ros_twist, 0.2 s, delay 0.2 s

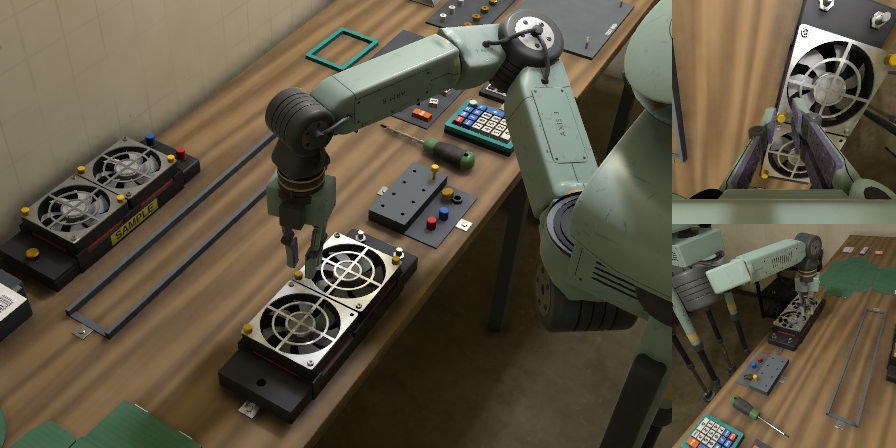R 606 99 94, 0 0 -100, -95 -31 0, 20. Base. Camera 20 813 1025, 43 -59 -68, -80 -60 1

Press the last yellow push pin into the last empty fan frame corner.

twist: {linear: {x: -0.009, y: -0.228, z: -0.001}, angular: {x: 0.00, y: -0.01, z: -0.19}}
gripper: {position: 0.020}
cmd_vel: {linear: {x: 0.000, y: 0.000}, angular: {z: 0.00}}
